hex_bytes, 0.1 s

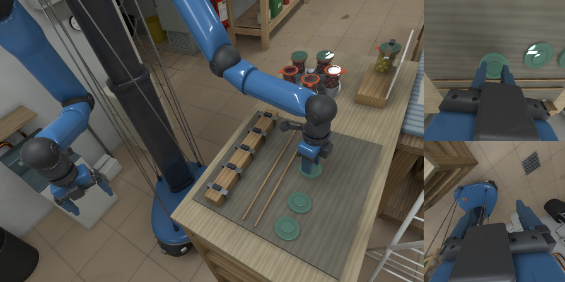R -470 584 364, 0 100 0, -86 0 -52, 94. L 184 658 457, 0 100 -1, -72 0 -70, 34. Base. Camera 719, -14 73 67, 98 19 0

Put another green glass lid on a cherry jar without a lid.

8008008008008008000007507277B37FF7F876AFFF800800800
